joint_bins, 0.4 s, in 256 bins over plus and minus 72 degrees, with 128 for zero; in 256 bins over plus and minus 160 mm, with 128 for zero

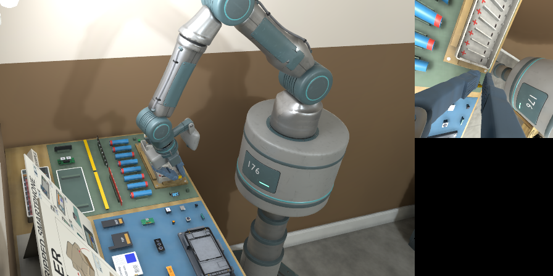R joints 17 45 114 -11 48 -85, 382 -145 59, -47 0 -88, -86 23 46, 9. Torso joints 284. Base. Camera 1198 658 958, -63 -55 -55, -71 69 13

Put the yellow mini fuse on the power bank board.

131 134 109 109 136 105 20 128 128 128 128
